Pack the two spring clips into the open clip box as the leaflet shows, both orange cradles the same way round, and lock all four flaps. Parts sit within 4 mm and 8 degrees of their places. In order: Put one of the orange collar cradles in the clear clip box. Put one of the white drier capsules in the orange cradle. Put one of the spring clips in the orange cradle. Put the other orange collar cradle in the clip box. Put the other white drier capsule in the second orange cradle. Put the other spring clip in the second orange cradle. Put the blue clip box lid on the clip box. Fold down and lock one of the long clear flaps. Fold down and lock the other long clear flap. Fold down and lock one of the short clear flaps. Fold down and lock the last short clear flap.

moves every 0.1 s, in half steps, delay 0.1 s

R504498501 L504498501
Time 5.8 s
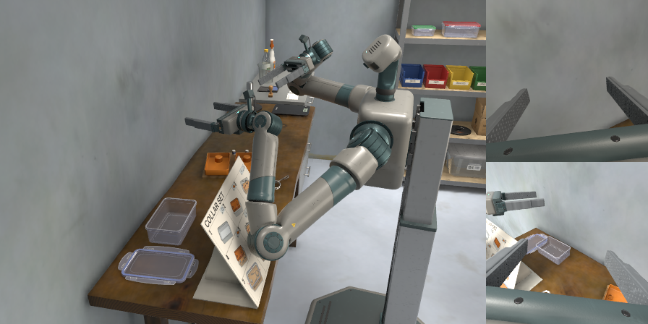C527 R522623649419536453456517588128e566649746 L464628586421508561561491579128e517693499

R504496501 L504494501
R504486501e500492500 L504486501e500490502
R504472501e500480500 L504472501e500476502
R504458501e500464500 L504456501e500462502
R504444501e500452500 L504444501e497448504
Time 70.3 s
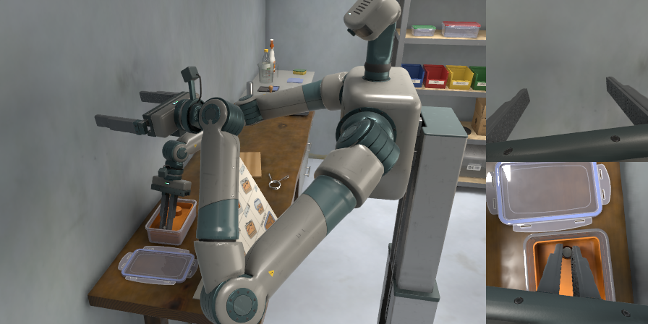C527 R431721553484592465409500541015e507641630 L432585476414508551550491586128e496650396

hold
R504498501
R504484501
R504462501
R502446502500504500500e494468509
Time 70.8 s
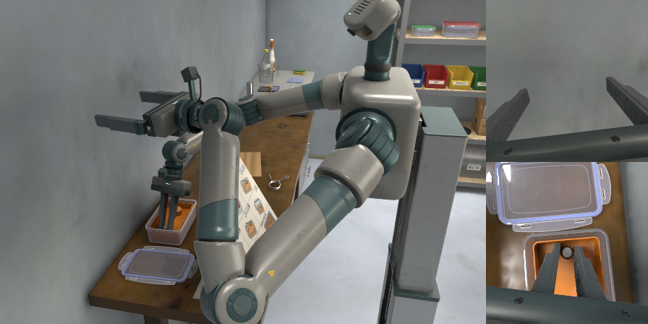C527 R431721553484593466409500541023e507641629 L432585476414508551550491586128e496650396

R501446504500510500500e492466509
R495454513500522500540
R492464523500532500540
R487470538500542498526
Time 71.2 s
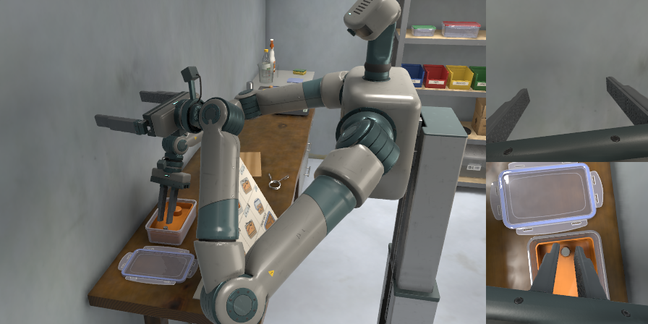C527 R431713553482593467411500545040e506636632 L432585476414508551550491586128e496650396

R485476550500548498500
R487482559500550498500
R490486565500550500500
R495490570500550500500
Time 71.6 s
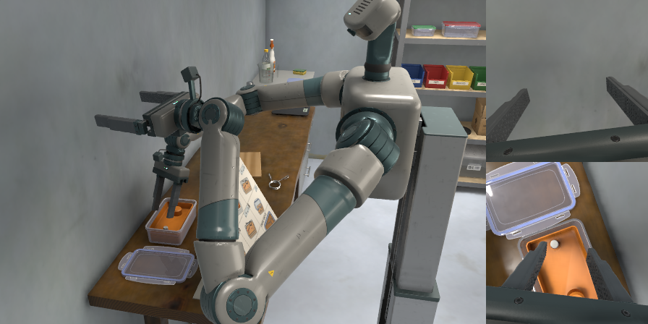C527 R428709560476593472425500566066e508633636 L432585476414508551550491586128e496650396

R503492574500550500500
R508494577502550500500
R516496578502550498500
R522498579500550498500
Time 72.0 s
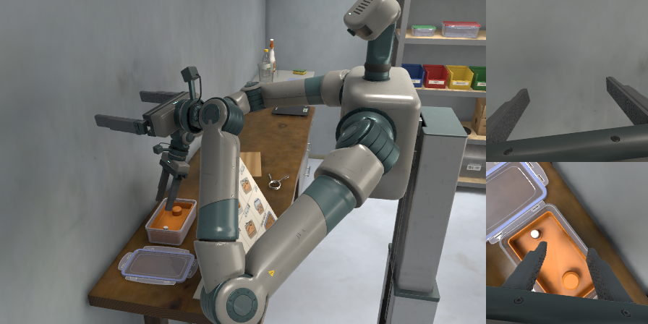C527 R428708572469593480447500585066e512632642 L432585476414508551550491586128e496650396

R528500578500550498500
R536502578500550498500
R543502577500550498500
R547502574500550500500
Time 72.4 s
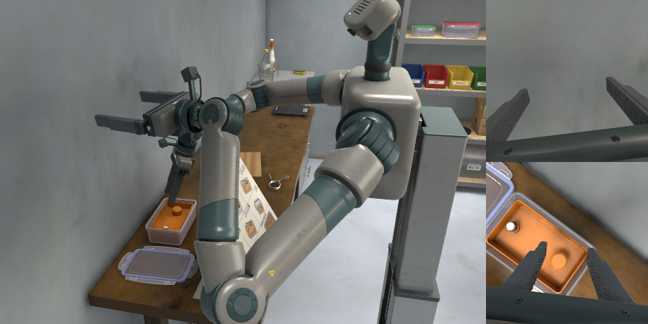C527 R432708586465593492477500597066e519633650 L432585476414508551550491586128e496650396

R552502573500550500500e536498537
R558504572500550498500e536500535
R563504569500548498500
R567506567500548498500
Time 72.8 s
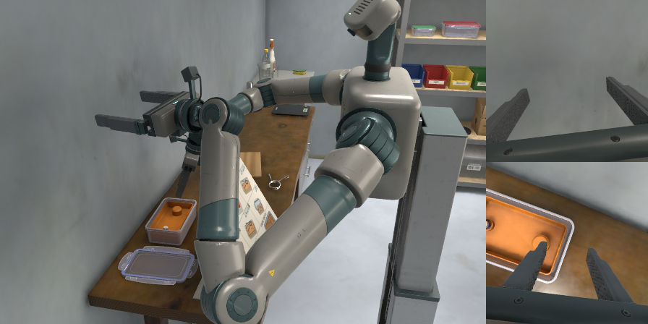C527 R439708597465593500502501600066e524633655 L432585476414508551550491586128e496650396

R569506566500550498500
R572506562500550498500
R575506559500550498500
R579506557500550498500
